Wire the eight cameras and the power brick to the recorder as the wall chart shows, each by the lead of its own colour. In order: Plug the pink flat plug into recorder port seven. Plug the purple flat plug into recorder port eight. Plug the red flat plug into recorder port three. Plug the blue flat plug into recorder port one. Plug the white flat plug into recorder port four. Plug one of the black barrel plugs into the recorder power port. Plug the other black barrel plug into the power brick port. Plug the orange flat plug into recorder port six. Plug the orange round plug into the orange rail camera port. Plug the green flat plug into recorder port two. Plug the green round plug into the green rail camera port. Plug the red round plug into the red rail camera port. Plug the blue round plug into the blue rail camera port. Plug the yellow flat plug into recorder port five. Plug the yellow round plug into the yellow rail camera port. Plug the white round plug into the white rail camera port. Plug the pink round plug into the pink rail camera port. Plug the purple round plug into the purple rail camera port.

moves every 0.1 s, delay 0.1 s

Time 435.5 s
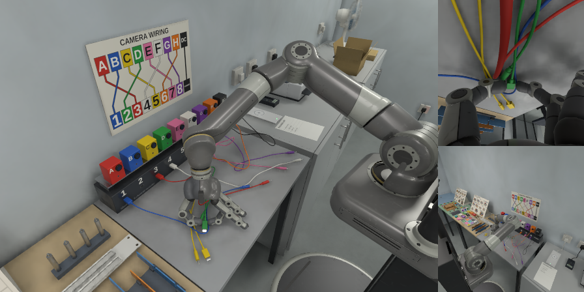C537 R488678376505596472600496502015t500480657i530625657m500519660r470624657e560571445

R501503501
hold
hold
R501503502t500498502
Rt500502502m500495500
Rt500503501
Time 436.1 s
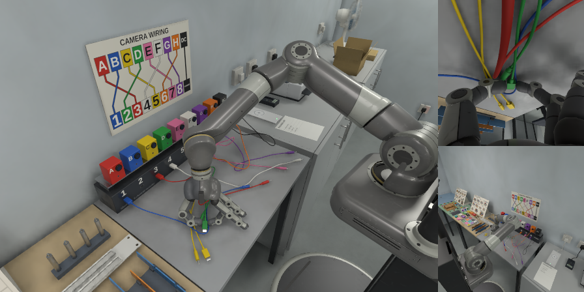C537 R488678376505596472600496502015t500480657i530625657m500518660r470624657e560571445

Rt500498501m500498500
Rt500502499i500499501m500494496r500499501
Rt500505498i500495504m500488493r500496504
Rt500509497i500491508m500484491r500491507
Rt500508497r500491507
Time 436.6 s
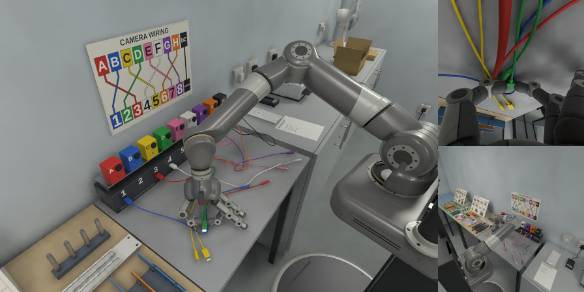C537 R488678376505596473600496502011t500481656i530621661m500515659r470620661e560571445

Ri500492506m500486493r500492506
Ri500492506r500492506
R501500502i500492506r500492505
R501496503i500492506r500492505
R500493503500500500500i500492505r500492505e503499503
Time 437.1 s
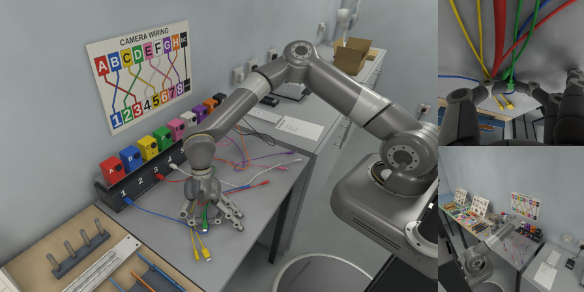C537 R489677377505596473600495502010t500481657i530613667m500515660r470607670e560570445

R500491503i500495503r500492505
R500489503t500505498i500497502m500491496r500492504
R500487503t500503499i500494503m500494497r500495502
R500487502r500497501
R500488502i500496502r500496501
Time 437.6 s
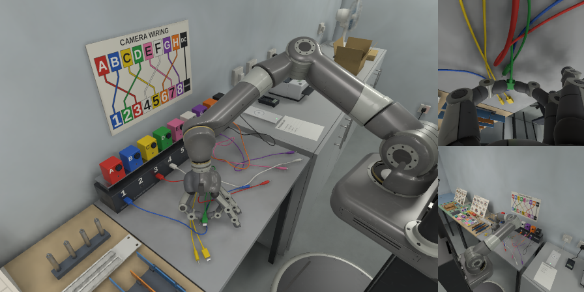C537 R489671378505596473600495502010t500481657i530603673m500514659r470598675e563567446

R500493502t500505498i500496502
Ri500495502r500497501
hold
hold
Ri500497501m500494498
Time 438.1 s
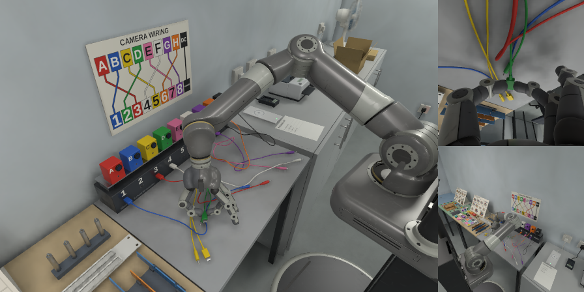C537 R489669379505596473600495502009t500481658i530597675m500514659r470594676e563566446

hold
R500500500500501500500t500505497i500499500m500493497r500501500
R496498497500506500500t500508496i500501500m500489494r500502499
R491495492500512500500i500501500m500488494r500501500
R486493489500517500500t500510495m500486493
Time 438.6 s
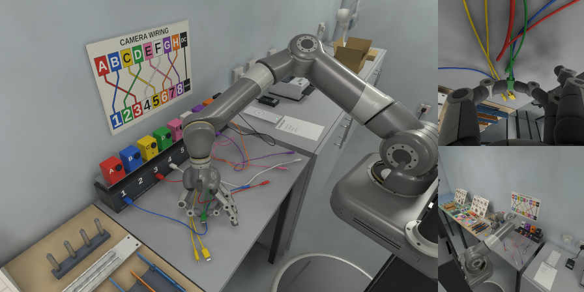C537 R487669377503596472600495493009t500482658i530596676m500515660r470596676e563565445

R483493489500521500500t500511494i500499500m500483491
R482494492500522500500t500513492m500480488r500499500
R482494495500523500500t500514491i500499500m500478486e497495493
R483495497500523500500t500516489m500476484r500499500e498495494
R484496499501522501500t500518488m500473482e498493493
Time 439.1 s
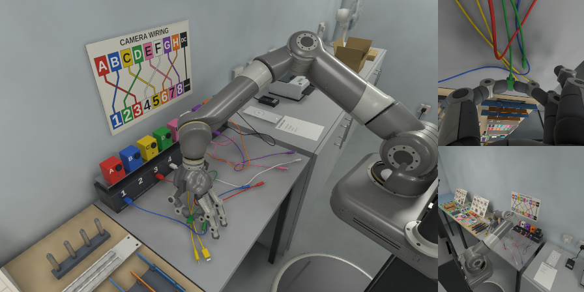C537 R477665373492596474587494452009t500482658i530595676m500514660r470595676e560562440

R485497502501523501500e498491492
R486498503500523500500t500519488
R486498504500523500500
R485498504500523500500
R486498505501522500500
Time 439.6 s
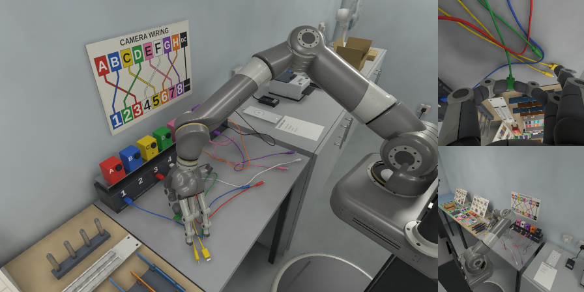C537 R468664375482596480558494418009t500482659i530595676m500514660r470595676e558558435

R486498507501522500500
R484499510500523500500
R482500513500523500500
R482500515501523500500
R483500517501523500500
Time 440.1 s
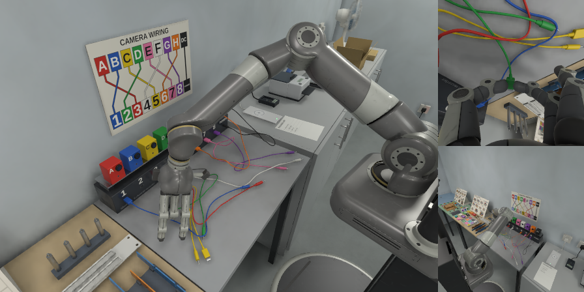C537 R458664381476597491517495402009t500482659i530595676m500514660r470595676e555554427

R484501518500522500500e493503492
R484502519500522500500e492505493
R484503519500523500500
R485503518501522499500
R485504520503518499500
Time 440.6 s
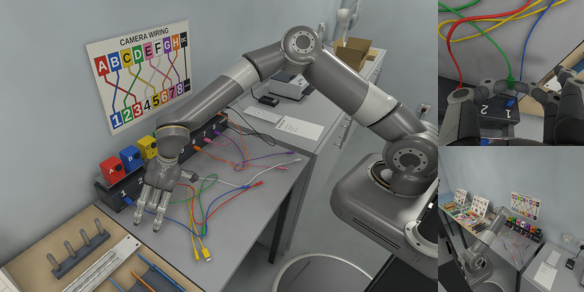C537 R449665392476597502473495404009t500482659i530595676m500514660r470595676e550556422

R485505520505514499500
R486506518506511498500
R488506516506508497500t500519486m500473483
R490506515506506497500t500518487i500499501m500475485r500499501
R492505512505504498500t500516488m500478487
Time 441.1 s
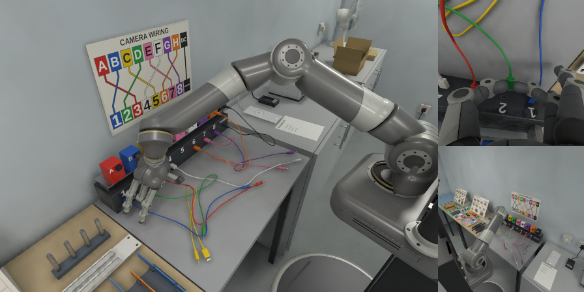C537 R442669402482597516454506411009t500482659i530595676m500514660r470595676e543562414

R496503506t500514490i500498501m500482490r500498501
R499500501501501500500t500511493i500497501m500487494r500498501
R500499501t500510493i500499500r500499500
Ri500501500
Rr500501499
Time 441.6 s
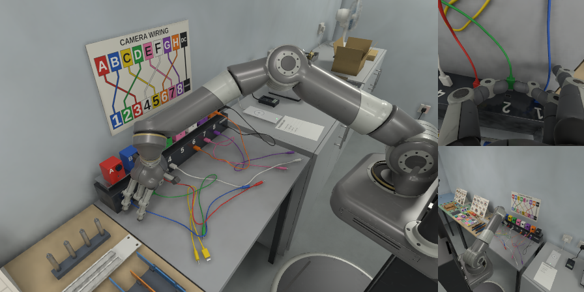C537 R441669404483597518452508413009t500482659i530593677m500515661r470593677e541564412

hold
hold
R496499505498498501500
R493499509497497501500
R494499509t500511493i500500499m500485492r500501500
R495500504t500510493m500487493
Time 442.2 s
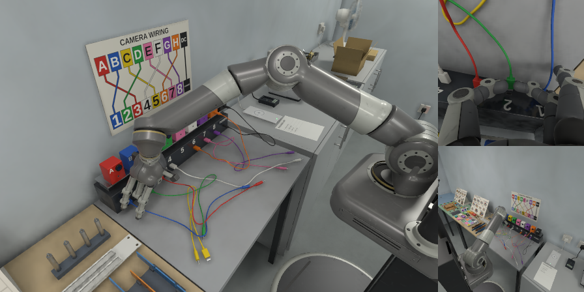C537 R439669406482597515454505411009t500482658i530594677m500515661r470594676e541566414

R495499502
R496500502t500509495m500485491
R497500503i500501500
R497500503
R496500504t500512494m500482490
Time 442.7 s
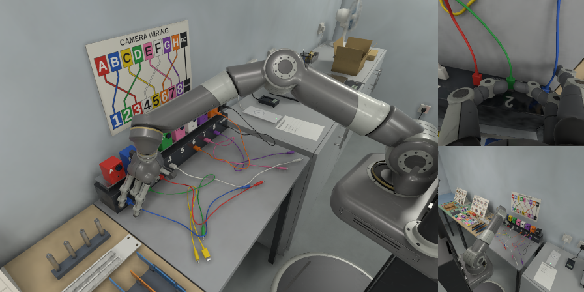C537 R437669407482597515455505411009t500482659i530594676m500514661r470595676e540567414

R495500504t500513492m500480488
R494500505t500515491m500477486
R494500505t500517489m500475484
Rt500519488m500473482
R495500505m500472480
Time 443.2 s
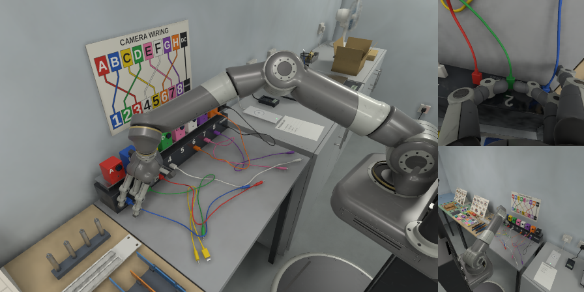C537 R436669408482597515456505410008t500482659i530595676m500514661r470595676e540568414

Rt500519487
hold
hold
R497500502500502499500
R499500500501503498500
hold
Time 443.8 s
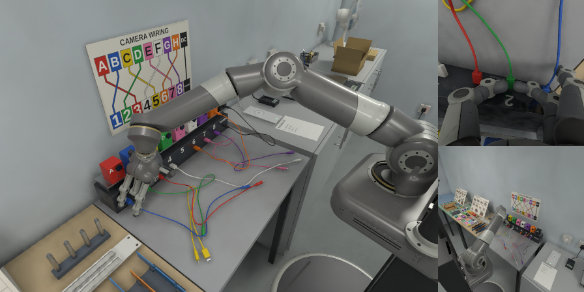C537 R436669408483597515456506411008t500482659i530595676m500514661r470595676e540568413

R498500502
R497500503500502499500
R495500503
R494500504
R493500505
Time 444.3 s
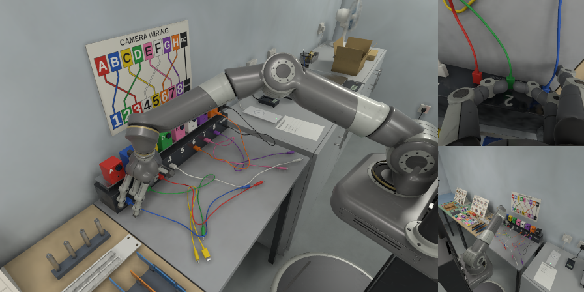C537 R436669408484598515456507411008t500482659i530595676m500514661r470596676e539569412

hold
R493500505
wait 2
Rt500510494m500485491
Rt500500501m500499500r500499500
Rt500498500m500501500r500499500
Rt500497500m500503500r500501500
R495500505t500496499m500505500r500501500
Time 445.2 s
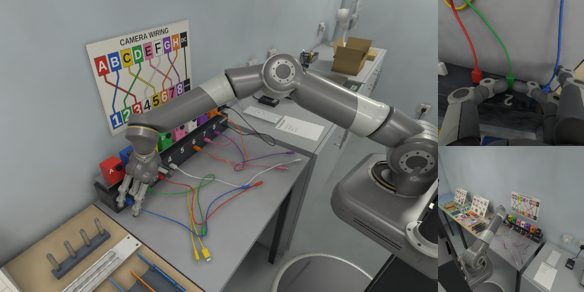C537 R436669408483597515457507410010t500481660i530595676m500514661r470595676e539569413

Rt500496499m500505500
hold
Rt500498500
R500501502497506502500
R508502497493510508500e515486521
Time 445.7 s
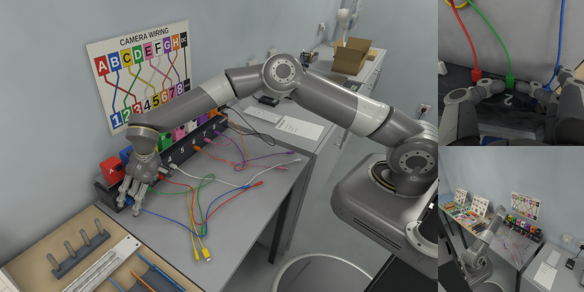C537 R436669407482597514457505410019t500477659i530595676m500519661r470595676e540568414

R516502492491511511500e523480528
R514502492493508508500
R507506493t500506499i500530481m500496500r500529481
R501508496t500507499m500494500
R501507499
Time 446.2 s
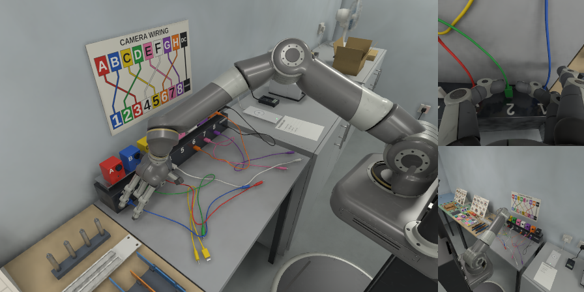C537 R440672404472596508448492415013t500480659i530616664m500517661r470616664e546563421

R500502500t500505499m500494499
R498500499m500494499
R496500498t500499500m500494500
R496500499m500495500
R495499501500499500500m500495500
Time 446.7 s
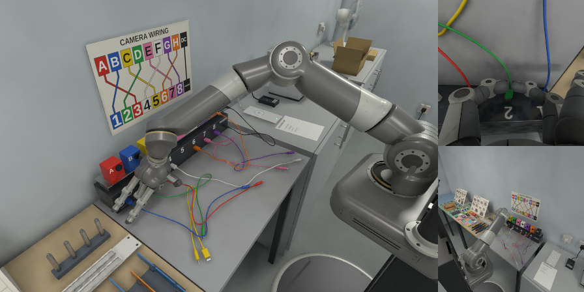C537 R439673403473596508447492415002t500483658i530624657m500509661r470625657e545564421

R494499502500498501500t500506497i500499501m500492495r500497502
R493498503500498501500t500513493i500496504m500484488r500493506
R491498505500498500500t500520488i500492507m500475480r500493506
R490498505500497500500t500519489i500491507m500476482r500492506
R488498505i500492506m500477484r500492506
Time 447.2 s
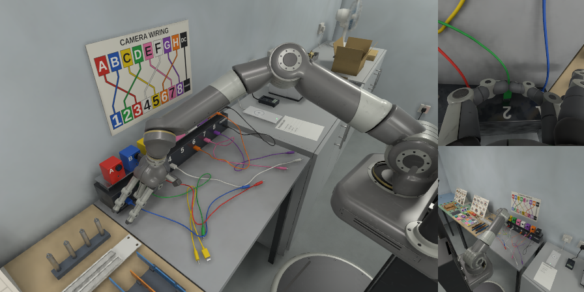C537 R439673403473596506449491414000t500483657i530618663m500505658r470618663e545566421

R487497506501497501500i500492506r500492506
R486497506i500492505r500492505
Ri500492505r500492505
Ri500494504r500492505
Ri500493504r500492505
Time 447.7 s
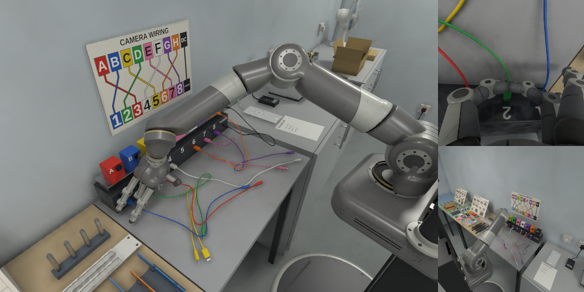C537 R439673403472596506450491414000t500483657i530606671m500505658r470606671e545566421

Rr500492505
R485497507
R484497507i500497501r500497501
R483497508i500497501
hold
R483496509i500496502r500498501
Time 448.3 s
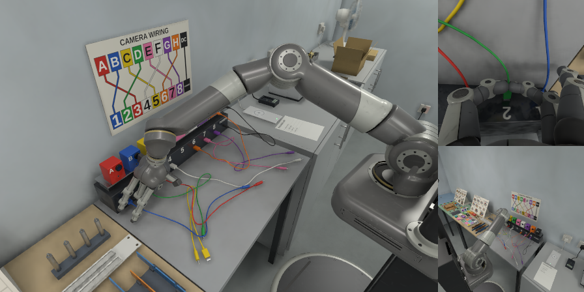C537 R439673403472596506449491414000t500483657i530599675m500505658r470597675e544566421

hold
hold
R481496509
R480496510
hold
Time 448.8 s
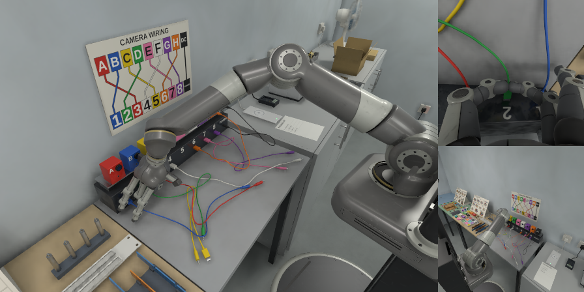C537 R439673403473596506449491414000t500483657i530595676m500505658r470596676e544566421

hold
hold
R486497507i500499500r500499500
R491498505501498501500t500515492i500504498m500483487r500504498
R493499504501499500500t500506497i500516491m500497496r500516491
R495498503501500499500t500496500i500524485m500512501r500522487
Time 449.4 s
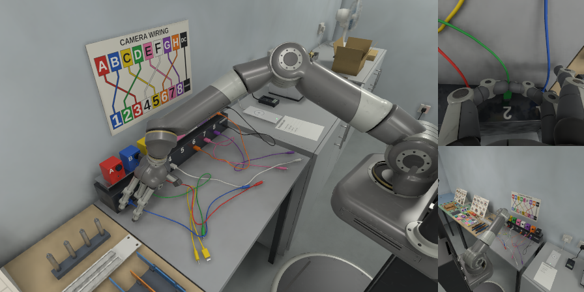C537 R439673404471596507449491415000t500483657i530597676m500505658r470597676e545565421

Rt500494501i500521486m500516502r500521486
R495498501t500493502i500516489m500517503r500515488
R497498501t500494502i500509493m500510502r500510492
R498496502500499500500i500506495m500503501r500506495
R499491501500500500500t500497501m500499500
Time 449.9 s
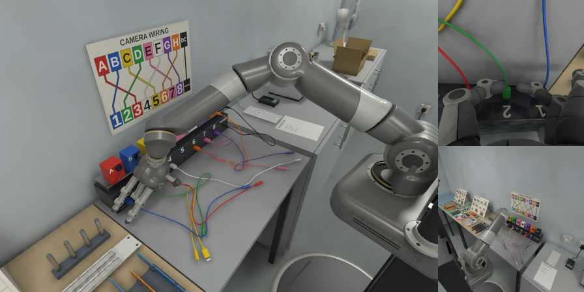C537 R439672404472596508448492415022t500476658i530623659m500522660r470623658e545564421

R502485499
R504481496500501500500t500499500
R505481496t500502500
R504489498
hold
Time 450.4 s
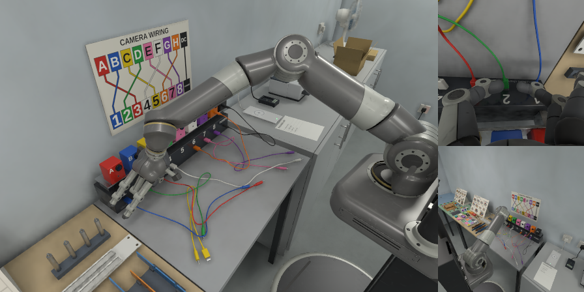C537 R440663402471596508448491415022t500476658i530625656m500521660r470624657e548558420

hold
R500500501t500501500
hold
hold
R501511504
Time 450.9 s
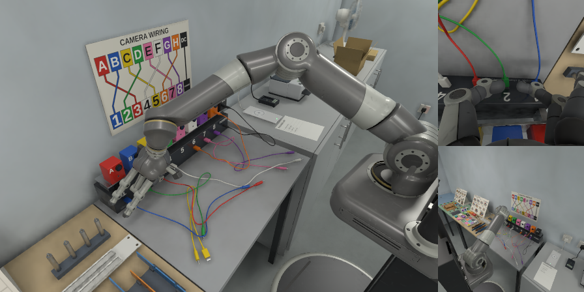C537 R440663403472596508448491415020t500477658i530625656m500521660r470624657e548558420

R502521507t500502498i500498502m500496498r500499501
R502521506t500502500i500500501m500498500r500501500e497511507
R501513503t500503498i500498502m500495498r500498502
R501508500t500506497i500494505m500492496r500494505
R500506500t500501500i500499500m500499500r500499500
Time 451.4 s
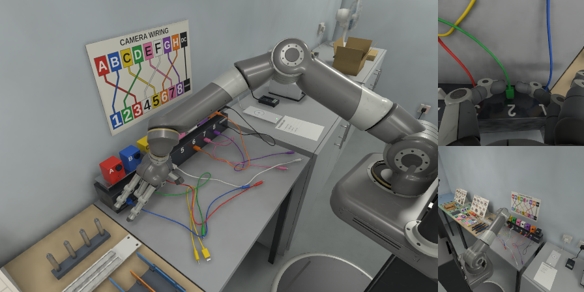C537 R441672405472596508448491415013t500480657i530622660m500516658r470622660e546563422

Ri500504496m500503502r500504496
Ri500503497m500505503r500503497
Rt500503501i500506494m500498502r500506494
Rt500505500
Rm500495500
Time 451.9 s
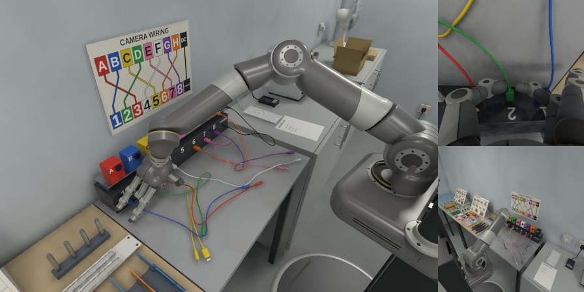C537 R441673405472596508448491415010t500482658i530618663m500516660r470618663e546563422

Rt500505500m500494500
Rm500495499
Rt500503500m500495500
Rt500502498m500495497r500505495
Rt500508495i500503498m500484491r500502498
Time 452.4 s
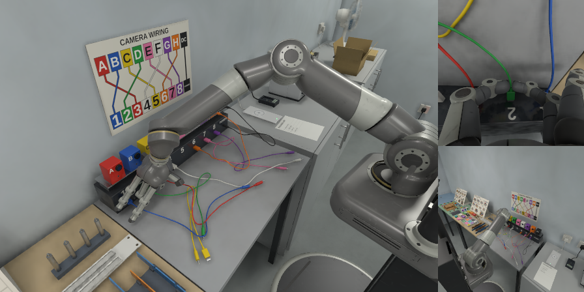C537 R441673405472596508448491415002t500486658i530619662m500511661r470619662e546563422

R500500500t500515491i500499501m500475483r500499501
Rt500516490i500495504m500474481r500495504
Rt500516490i500492506r500494504
R499499499t500514492i500491506m500476484r500493505
R497498497t500511494i500492506m500481488r500493505
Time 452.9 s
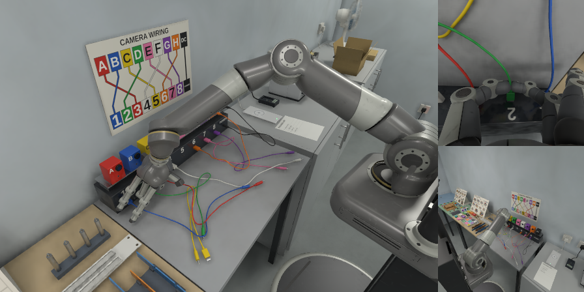C537 R441673405472596508448491415000t500488656i530612667m500509659r470611668e546563422

R496498496t500508496i500492505m500486492r500492505
R495499497t500509495i500492505m500484490r500494504
Rt500511494i500496502m500481488r500498501
Rt500513493i500496502m500478486r500498501
Rt500514492i500497502m500476484r500499500
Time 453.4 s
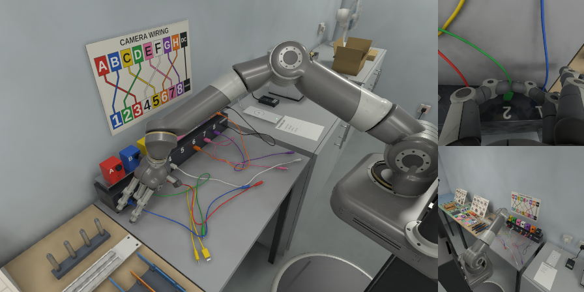C537 R439672403472596508447491415000t500487657i530603673m500509660r470604672e545564421

Rt500516490i500496502m500474481r500498501
Rr500498501
Ri500499500m500474482r500497502
Ri500499500
R500499503i500498501r500498501
R500499504i500497501r500500499
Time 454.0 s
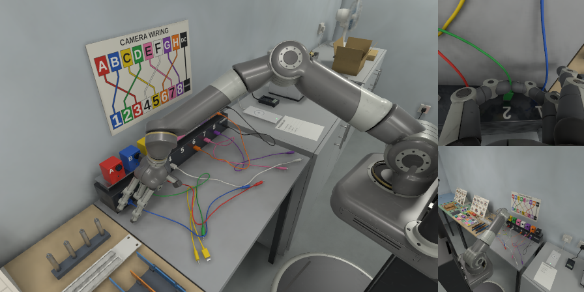C537 R440672403472596508448491415000t500488657i530599675m500509659r470601674e545564421

R498500505500499500500
R496500505i500497501r500499500
R494500505500498500500i500498501r500495502
R492499506500498500500
R492499508500498500500
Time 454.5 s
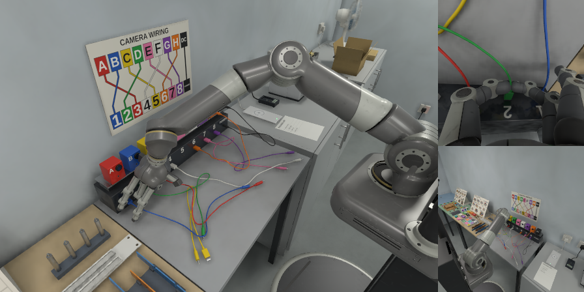C537 R439672403472596507450491414000t500488656i530595676m500509659r470598675e545565421

R492499508500498500500
R493499507
hold
hold
R493498508
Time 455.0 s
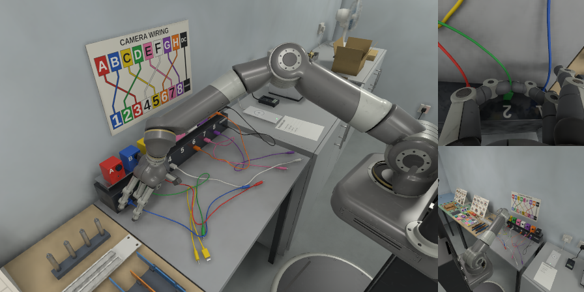C537 R438673404472596506451491413000t500488656i530595676m500509659r470595676e545565421

R493498509500499500500
R492498509
hold
hold
R493498503500501500500t500513492i500503498m500477484r500502499
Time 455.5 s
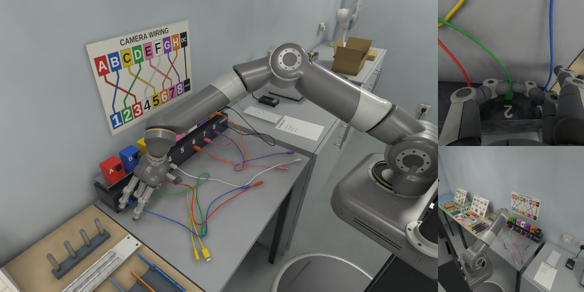C537 R439673405472596506452491413000t500488656i530595676m500509659r470595676e545566422

R494499500500502500500t500504497i500514492m500490493r500513493
R495499499500502500500t500493501i500524486m500506499r500521488
R497499500t500490502i500521487m500512501
R499499499t500490502i500516489m500513501r500516489
Rt500491502i500510492r500512491
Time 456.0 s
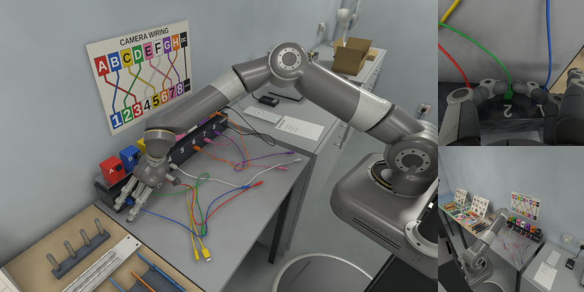C537 R438672404472596507449491414014t500480658i530618663m500518660r470616664e545565421

R501499499500501500500m500503500
R501497499t500499500
R502491499m500499500
R503485498500501499500t500502499r500502498
R505481497t500502500
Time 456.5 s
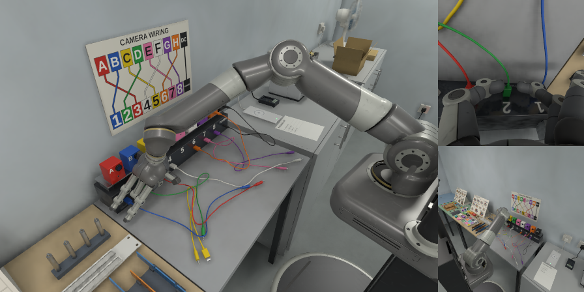C537 R439669403472596507448491415021t500476658i530624658m500521660r470623658e546562420

R505481497500501500500
R504489499
hold
hold
hold
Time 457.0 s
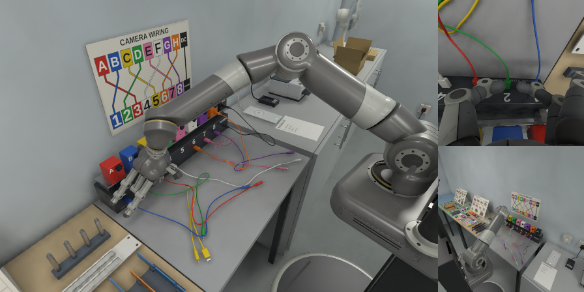C537 R440664403472596508447491415020t500477658i530624658m500521660r470623659e548558420

R500499500
hold
R501499499r500502498
R505496497500497500500t500502499i500500499m500496499r500501499
R509491494500493499500t500502500i500501499m500498500r500502498
R515486491501489498500t500503498i500500499m500496498r500501499e510490507
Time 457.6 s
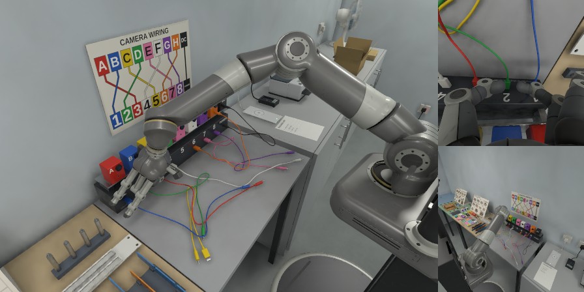C537 R442662402472596507450492414018t500478658i530622659m500519660r470622659e549557421

R520483488501486497500t500499500i500503497m500500501r500503497
R526480483500483497500t500500501i500505496r500504496
R530479481500480497500t500500501i500505496
R530484482501473496500
R527490484501467496500
